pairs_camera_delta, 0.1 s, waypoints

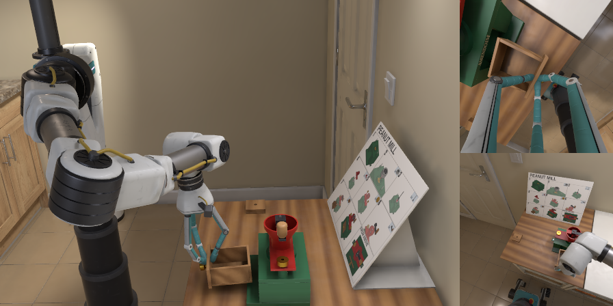R -55 257 1206, 16 91 39, -99 13 11, 2, tips 0 -11 199, 5 4 198, -2 5 199. Camera 779, -6 -92 -40

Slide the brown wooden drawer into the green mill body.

position x=+15 y=+4 z=+4 rotation rx=+1.3 ry=+2.5 rz=+2.9 grip=+35 thumb thumb_x=+0 thumb_y=+25 thumb_z=-11 index index_x=-29 index_y=-18 index_z=-16 middle middle_x=+29 middle_y=-21 middle_z=-19
